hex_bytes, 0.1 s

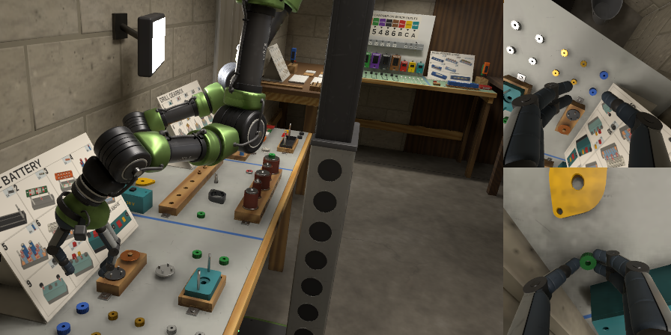R -384 631 1356, 0 100 0, 85 1 -52, 18, tips 0 -19 146, 12 17 147, -12 16 147. L -269 495 703, 0 100 0, -98 0 -19, 43, tips 0 30 145, 12 -29 146, -12 -29 147. Base. Camera 648, 3 36 93, 100 -8 0

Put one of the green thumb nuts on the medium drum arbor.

800800800800800800F918008507DF8007C37EA8007C57E9800800800800800800A95800800800800800800800800800800800800
